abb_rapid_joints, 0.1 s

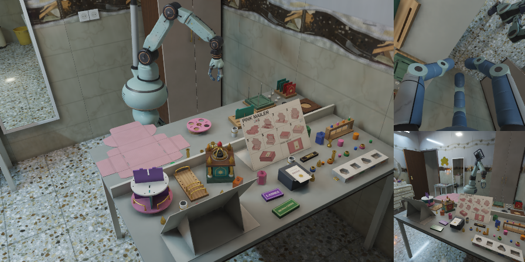R joints 40 24 99 5 54 -148, 382 -318 241, 0 1 -100, -25 97 1, 21, tips 0 -18 146, 16 9 146, -16 9 146. Torso joints 308. Base. Camera -396 -2332 1271, 24 79 -56, 95 -32 -4
MoveAbsJ [40.2,23.6,99.2,4.8,53.5,-147.6], vmax, fine, tool0;
g_MoveTo 20.5;
Set_thumb [0.0,-18.0,146.1];
Set_index [16.0,9.2,146.4];
Set_middle [-15.7,9.4,146.4];
Set_torso [308.2];
Set_base [0.0,0.0,0.0];

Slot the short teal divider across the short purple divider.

MoveAbsJ [40.3,23.6,99.1,4.8,53.6,-147.7], vmax, fine, tool0;
g_MoveTo 20.2;
Set_thumb [0.0,-18.1,146.1];
Set_index [15.6,9.7,146.3];
Set_middle [-15.2,8.8,146.4];
Set_base [38.5,-6.0,-1.7];
